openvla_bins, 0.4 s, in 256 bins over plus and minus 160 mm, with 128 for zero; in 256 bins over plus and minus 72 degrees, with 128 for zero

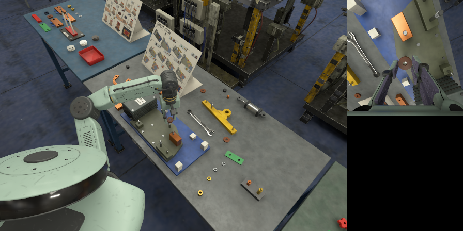R -18 10 1116, 0 62 78, -97 18 -14, 32. Base. Camera 1005, 0 -62 -79

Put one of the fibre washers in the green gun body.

126 128 129 128 128 128 46 128 128 128
